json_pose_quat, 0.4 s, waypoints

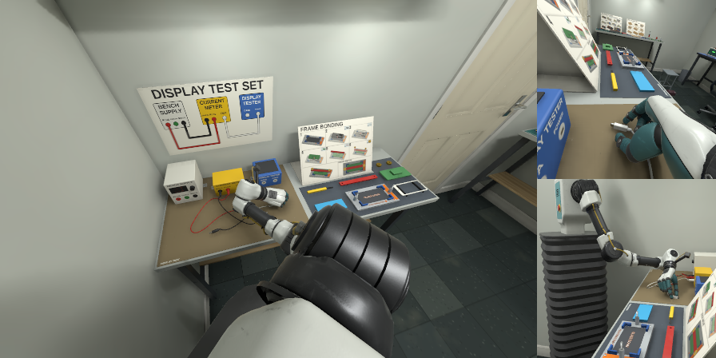R 298 -550 11, 5 -48 -88, -92 -37 15, 8, tips 21 37 121, 17 77 129, 6 44 73, -10 40 64, -21 39 58. Base. Head -55 46. Camera 36 -70 706, 40 -57 -72, -82 -57 0
{"arm": {"position": [0.298, -0.550, 0.011], "rotation": [0.193, 0.812, -0.529, 0.155], "gripper": 0.008, "thumb": [0.021, 0.037, 0.121], "index": [0.017, 0.077, 0.129], "middle": [0.006, 0.044, 0.073], "ring": [-0.010, 0.040, 0.064], "little": [-0.021, 0.039, 0.058]}, "base": [0.000, 0.000, 0.000], "head": [-0.962, 0.801]}

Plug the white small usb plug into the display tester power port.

{"arm": {"position": [0.294, -0.551, 0.027], "rotation": [0.184, 0.817, -0.512, 0.188], "gripper": 0.001, "thumb": [0.018, 0.037, 0.117], "index": [0.017, 0.061, 0.125], "middle": [0.006, 0.044, 0.069], "ring": [-0.010, 0.040, 0.060], "little": [-0.021, 0.039, 0.054]}}
